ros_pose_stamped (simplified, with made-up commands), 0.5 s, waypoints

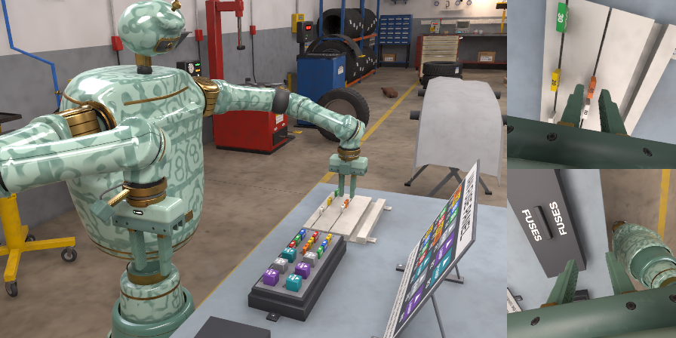R 355 -383 222, -1 0 -100, -100 -7 1, 40. L 470 429 68, -1 1 -100, 100 1 -1, 22. Base. Camera 819 -911 618, -43 84 -32, 90 45 -3
right_pose: {position: {x: 0.3554, y: -0.3833, z: 0.2216}, orientation: {x: 0.730, y: -0.684, z: -0.004, w: 0.002}}
right_gripper: {position: 0.0396}
left_pose: {position: {x: 0.4700, y: 0.4287, z: 0.0679}, orientation: {x: -0.705, y: -0.709, z: 0.000, w: 0.005}}
left_gripper: {position: 0.0223}
base: {forward: 0.0000, left: 0.0000, turn_left: 0.000}

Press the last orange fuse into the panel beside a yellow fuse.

right_pose: {position: {x: 0.3552, y: -0.3834, z: 0.2217}, orientation: {x: 0.730, y: -0.684, z: -0.004, w: 0.002}}
left_pose: {position: {x: 0.4707, y: 0.4273, z: 0.0578}, orientation: {x: -0.704, y: -0.710, z: -0.003, w: 0.002}}
base: {forward: -0.0001, left: 0.0000, turn_left: 0.000}
